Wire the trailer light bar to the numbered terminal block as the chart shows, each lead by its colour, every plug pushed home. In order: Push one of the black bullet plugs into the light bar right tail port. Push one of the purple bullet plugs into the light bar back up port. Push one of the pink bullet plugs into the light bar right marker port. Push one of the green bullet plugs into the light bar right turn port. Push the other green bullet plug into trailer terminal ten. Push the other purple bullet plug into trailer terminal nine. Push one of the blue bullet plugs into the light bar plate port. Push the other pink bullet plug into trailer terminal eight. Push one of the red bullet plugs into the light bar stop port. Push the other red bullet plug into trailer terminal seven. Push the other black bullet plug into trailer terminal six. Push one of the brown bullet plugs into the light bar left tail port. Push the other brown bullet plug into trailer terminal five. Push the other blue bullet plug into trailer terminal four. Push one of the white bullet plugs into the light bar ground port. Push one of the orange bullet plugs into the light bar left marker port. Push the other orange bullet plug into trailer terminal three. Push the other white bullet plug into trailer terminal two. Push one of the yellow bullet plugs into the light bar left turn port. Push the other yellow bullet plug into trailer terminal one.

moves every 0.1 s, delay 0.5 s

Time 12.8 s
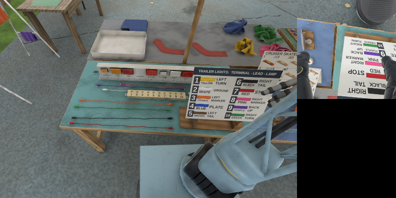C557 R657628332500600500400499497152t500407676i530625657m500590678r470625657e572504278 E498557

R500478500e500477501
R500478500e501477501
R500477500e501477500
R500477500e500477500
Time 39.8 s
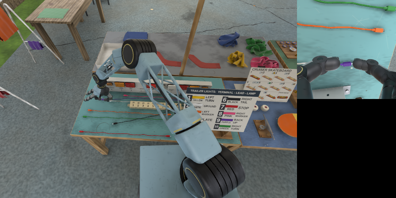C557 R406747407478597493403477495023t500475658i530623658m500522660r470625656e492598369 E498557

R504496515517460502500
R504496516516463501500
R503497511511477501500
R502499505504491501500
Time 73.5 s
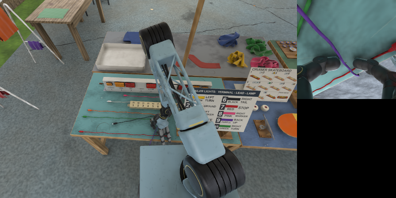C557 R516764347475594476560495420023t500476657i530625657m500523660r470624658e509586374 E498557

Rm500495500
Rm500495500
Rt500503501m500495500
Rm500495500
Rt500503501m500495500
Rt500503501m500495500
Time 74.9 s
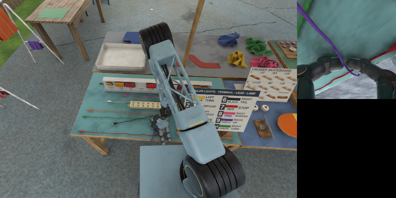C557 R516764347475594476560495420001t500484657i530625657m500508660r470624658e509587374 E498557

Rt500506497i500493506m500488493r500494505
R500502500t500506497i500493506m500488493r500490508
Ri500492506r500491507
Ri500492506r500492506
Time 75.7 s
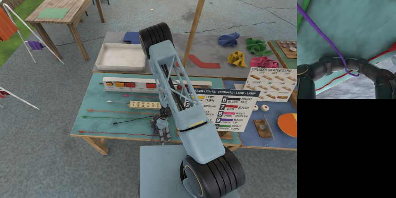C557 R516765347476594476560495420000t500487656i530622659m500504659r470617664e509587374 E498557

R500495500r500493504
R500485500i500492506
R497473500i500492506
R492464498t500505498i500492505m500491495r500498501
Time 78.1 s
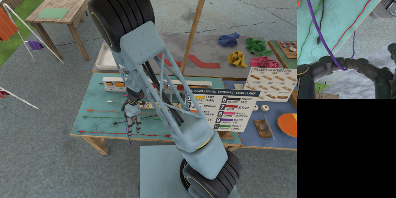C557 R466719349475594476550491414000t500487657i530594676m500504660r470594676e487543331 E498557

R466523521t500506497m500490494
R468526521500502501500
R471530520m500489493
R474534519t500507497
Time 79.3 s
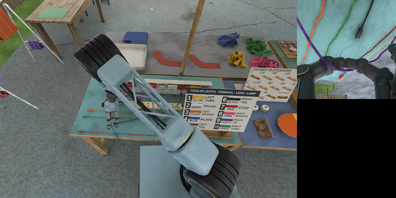C557 R427746370473593476544490411000t500487657i530594676m500504660r470594676e464577337 E498557

Ri500502499
Rr500502499
Ri500501499
hold
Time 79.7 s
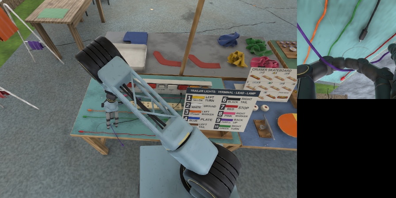C557 R426748371473593477544491411000t500487657i530595676m500505660r470594676e463580338 E498557

hold
hold
hold
hold
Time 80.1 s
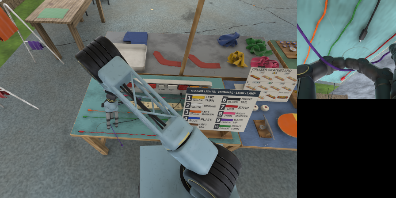C557 R426748371472593477544491411000t500487658i530597675m500505660r470597675e463580338 E498557

R496488504e496494492
R491476508
R486464511500498499500m500493496
R485462511501495499500
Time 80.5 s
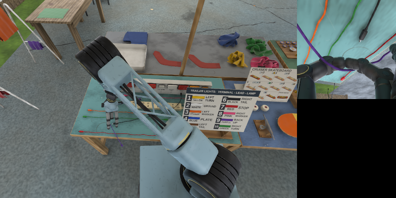C557 R426748371472593477544491411000t500487658i530597675m500505660r470597675e463580338 E498557

R483459512501492498500
R482458512502489498500t500504498i500499501m500492496r500499500
R482458511502488497500i500498501m500493496
R482458509502487498500m500492496r500498501
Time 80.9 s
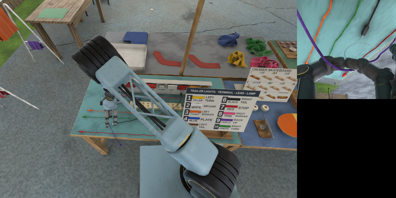C557 R424742373472593477544491411000t500487658i530597675m500505660r470597675e463578336 E498557

R483458508502486497500t500505497m500491494
R482458507503485498500t500506497m500490494
R482457506503485498500i500499500m500489493
R482457505503486498500t500507496m500488492
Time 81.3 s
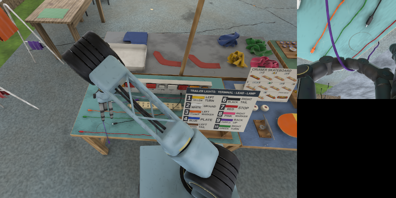C557 R417726378477594476554492416000t500487658i530597675m500505661r470596675e461571329 E498557

R484457505503486498500e497491485
R485457504503487498500
R487456503502488498500m500488493
R490455503502490499500
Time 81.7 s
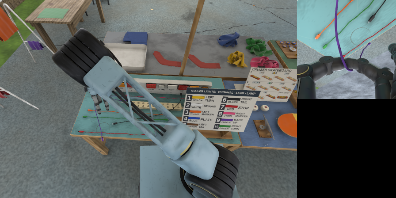C557 R410709381485596476569493428000t500487658i530595676m500505660r470595676e460565323 E498557

R494455502501492499500
R496458500501495499500
R497464500
R499474500
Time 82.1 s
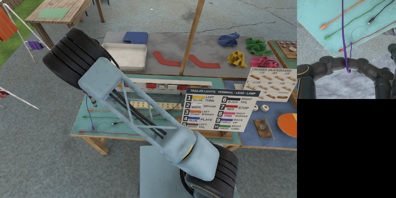C557 R404691383492597478581493442000t500487657i530594676m500505660r470595676e460561317 E498557

R500485500t500505498m500492495r500499500
Rt500503499m500494497
Ri500501500r500501499
Ri500502499r500503499
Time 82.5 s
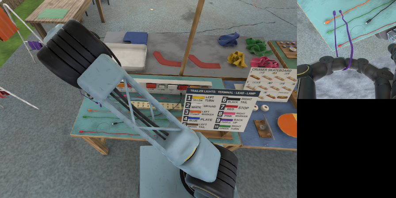C557 R401674384496598479586493450000t500487657i530594676m500505660r470595676e462555313 E498557

Rt500504498i500501500m500493496r500502499
R501500500t500505498m500491495
Rt500506497m500490494r500499501
Ri500499501m500489493r500499501
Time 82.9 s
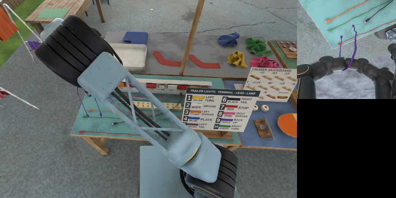C557 R401669384496598479586493450000t500487658i530594676m500505661r470594676e464552312 E498557

Rt500507496m500488492
hold
Ri500499500m500488492r500499500
Rt500506497m500490494
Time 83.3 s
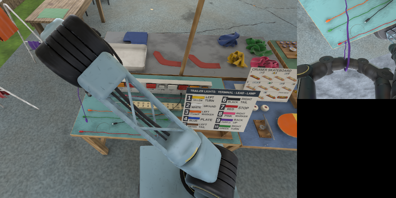C557 R401669384496598479586493450000t500487658i530596676m500505661r470596675e464552312 E498557

Rt500503498i500499500m500493496r500499500
Ri500501499m500494497r500501500
Ri500502499r500502499
Rt500504498m500492496
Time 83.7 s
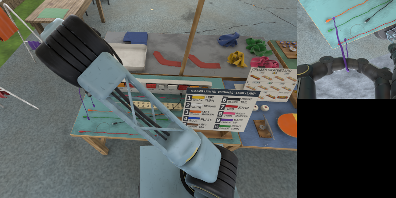C557 R401669384496598479586493450000t500487658i530595676m500505660r470595676e464552312 E498557

Rt500505497i500501500m500491494r500500499
Rt500506497i500499500m500490494r500499500
Rt500507497m500489493
Rt500507496m500488492
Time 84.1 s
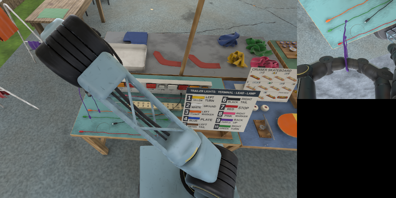C557 R401669384496598479586493450000t500487658i530594676m500505661r470595676e464552312 E498557

Rt500507496
hold
Ri500500501
Rt500505498m500491495r500499501
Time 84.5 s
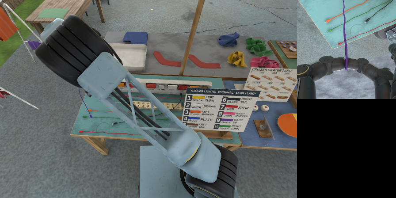C557 R401669384496598479586493450000t500487658i530595676m500505661r470595676e464552312 E498557

Rt500503499m500494497r500500501
Ri500500499m500493496r500501500
Rt500504498i500500499m500492495
Rt500505497m500491494r500499500
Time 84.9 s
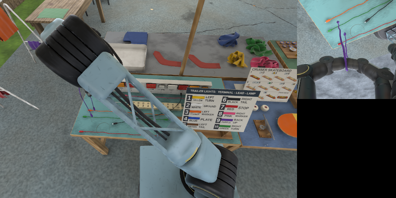C557 R401669384496598479586493450000t500487657i530594676m500505660r470595676e464552312 E498557

Rt500506496i500501500m500490493r500499500
Rt500507496m500489493
Rt500507496i500500501m500488492
hold
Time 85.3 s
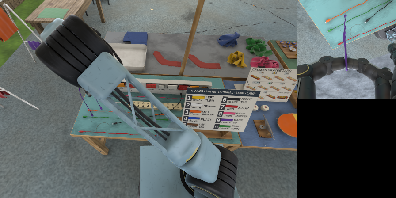C557 R401669384496598479586493450000t500487658i530594676m500505661r470595676e464552312 E498557

hold
Ri500499500
hold
hold
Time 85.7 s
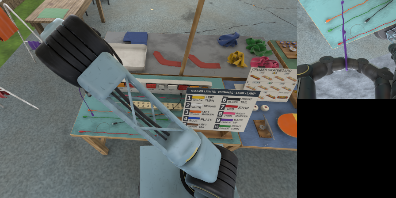C557 R401669384496598479586493450000t500487658i530595676m500505661r470594676e464552312 E498557

hold
hold
hold
hold
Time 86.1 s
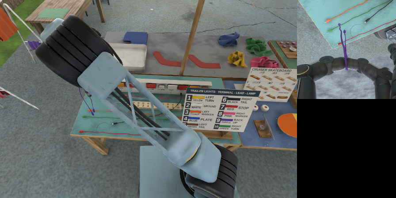C557 R401669384496598479586493450000t500487657i530594677m500505660r470594676e464552312 E498557

hold
hold
hold
R495509501500497501500
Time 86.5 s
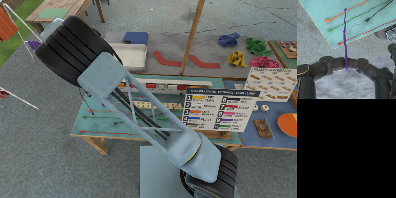C557 R401669384496598479586493450000t500487657i530594676m500505660r470594676e464552312 E498557

R489520502501494502500
R486533502501489502500
R488538502501486503500
R501541500501484504500
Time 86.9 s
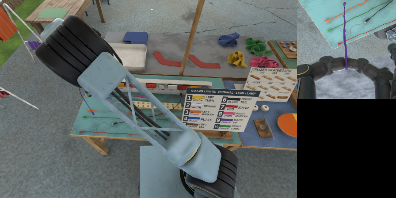C557 R401669384496598479586493450000t500487657i530594676m500505660r470594676e464552312 E498557

R515538500502485504500
R528532499502489503500
R535527498501493502500
R538524498
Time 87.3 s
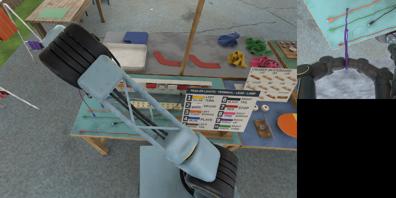C557 R397678384496598479591495460000t500487657i530594676m500505660r470594676e461557315 E498557

R540524499e507495505
R539525499
R537527498t500505498m500491495
R536528498t500503499m500494497
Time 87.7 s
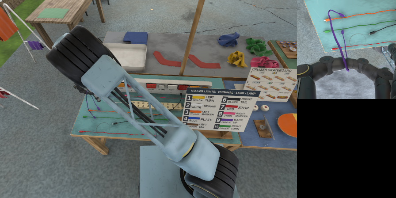C557 R403693384496598480597500477000t500487657i530594676m500505660r470594676e461561319 E498557

R536529499i500501500r500502500
R534531498i500502499r500502499
R533532499
R532533499t500504498m500492495
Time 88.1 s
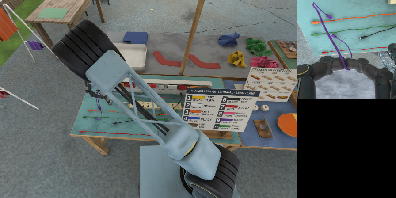C557 R418703383495598480598501479000t500487657i530594676m500505660r470594676e464559322 E498557

R531533499t500505497i500499500m500491494
R530535498t500506497m500490494r500499501
R529536499m500489493
R527537499t500507496m500488492
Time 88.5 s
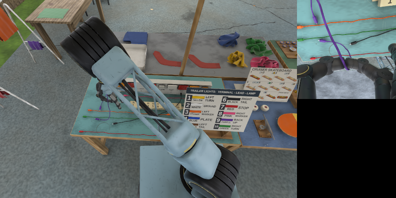C557 R432715383495598479598500479000t500487658i530596676m500505661r470596676e467560327 E498557

R525538499m500487492
R523539499
R521539498
R518535499
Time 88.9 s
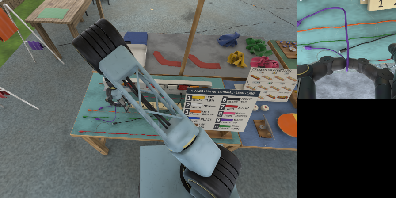C557 R445729382495598479598500479000t500487658i530595676m500505661r470596676e469565334 E498557

R513529500i500500501
R508517500
hold
Ri500499500
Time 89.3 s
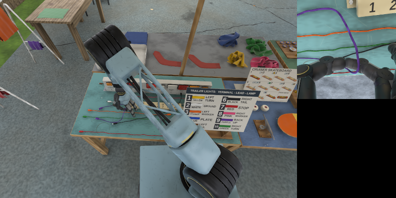C557 R454744382495598479598500479000t500487658i530595676m500505661r470595676e471573343 E498557

hold
R500500500
hold
hold
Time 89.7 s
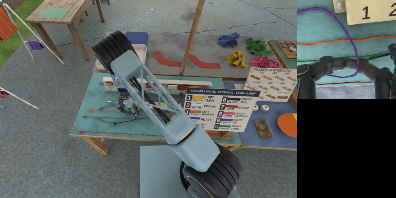C557 R459755381495598479598500479000t500487658i530595676m500505661r470595676e473581349 E498557

Rt500504497i500504498m500492494r500503498
Rt500494500i500515492m500506498r500515492
Rt500484500i500522487m500520499r500522487
Rt500482502i500521487m500524500r500521486
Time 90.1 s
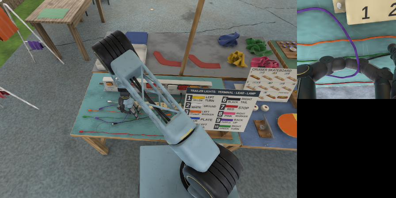C557 R459754382495598480598500479000t500487658i530594676m500505661r470595676e473581349 E498557

Rt500485502i500515490r500516489
Ri500510492r500510492
Ri500506495r500506495
hold
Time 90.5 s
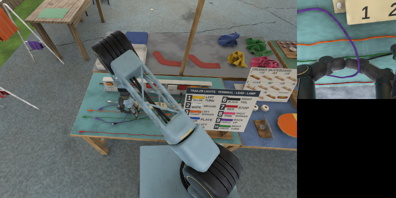C557 R459754382495598480598500479000t500485657i530603672m500507659r470603672e473581349 E498557

Rt500500499i500504496
Ri500502498
Ri500502498
Ri500503497
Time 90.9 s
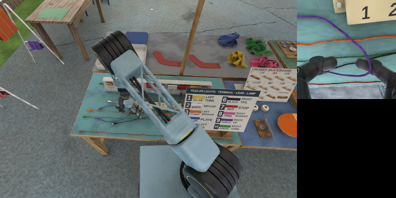C557 R459754382495598480598500479037t500469659i530622659m500529660r470623658e473581349 E498557

hold
hold
hold
R494500500501501504500
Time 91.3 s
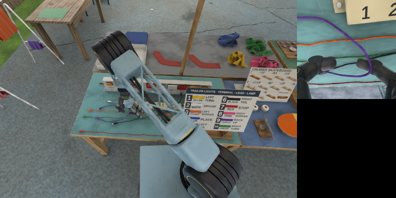C557 R459754382495598480598500479038t500468658i530622659m500530660r470624657e473581349 E498557

R487500501502502507500
R484499501502502510500
R484499500502502509500
R489499500501501506500
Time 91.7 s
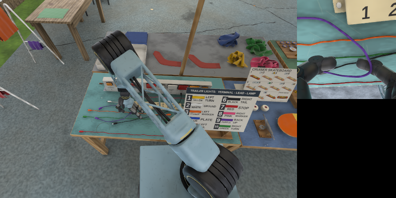C557 R459754382495598480598500479038t500468658i530622659m500530660r470624657e473581349 E498557

hold
hold
R500500500500501501500
hold
